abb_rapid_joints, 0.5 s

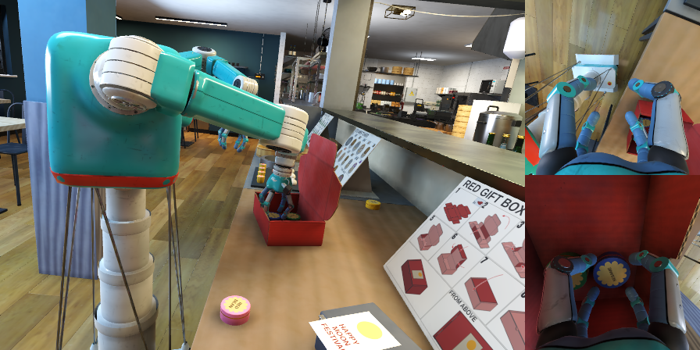R joints 79 7 -86 62 88 -75 -60, 438 37 800, -10 1 -100, -63 78 7, 62, tips 0 -38 123, 38 0 123, 0 37 123, -38 0 123. L joints 93 74 -93 128 105 -76 -67, 328 260 967, -16 1 -99, 70 71 -11, 61, tips 0 38 123, 38 0 123, 0 -37 123, -37 0 123. Torso joints 449. Base. Camera 87 -877 1180, 30 92 -26, 95 -29 10
T_ROB_R: MoveAbsJ [79.2,7.4,-86.0,62.2,87.7,-74.6,-59.6], vmax, fine, tool0;
T_ROB_R: g_MoveTo 61.7;
T_ROB_R: Set_thumb [0.0,-37.6,122.9];
T_ROB_R: Set_index [38.3,0.0,123.4];
T_ROB_R: Set_middle [0.0,37.5,122.5];
T_ROB_R: Set_ring [-37.9,0.0,123.3];
T_ROB_L: MoveAbsJ [93.4,73.8,-93.0,127.8,104.8,-75.9,-66.9], vmax, fine, tool0;
T_ROB_L: g_MoveTo 61.1;
T_ROB_L: Set_thumb [0.0,37.5,122.9];
T_ROB_L: Set_index [37.6,0.0,123.2];
T_ROB_L: Set_middle [0.0,-37.0,122.9];
T_ROB_L: Set_ring [-37.2,0.0,123.3];
Set_torso [449.2];
Set_base [0.0,0.0,0.0];

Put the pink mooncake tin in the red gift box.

T_ROB_R: MoveAbsJ [84.0,16.6,-81.3,71.6,92.7,-81.3,-59.0], vmax, fine, tool0;
T_ROB_R: g_MoveTo 63.2;
T_ROB_R: Set_thumb [0.0,-38.5,122.9];
T_ROB_R: Set_index [38.3,0.0,123.5];
T_ROB_R: Set_middle [0.0,38.4,123.5];
T_ROB_R: Set_ring [-37.8,0.0,123.4];
T_ROB_L: MoveAbsJ [93.3,73.7,-93.0,127.8,104.7,-75.9,-66.9], vmax, fine, tool0;
T_ROB_L: g_MoveTo 61.9;
T_ROB_L: Set_thumb [0.0,37.8,123.5];
T_ROB_L: Set_index [38.2,0.0,123.6];
T_ROB_L: Set_middle [0.0,-36.7,122.6];
T_ROB_L: Set_ring [-37.1,0.0,122.6];
Set_base [-0.1,0.0,0.0];
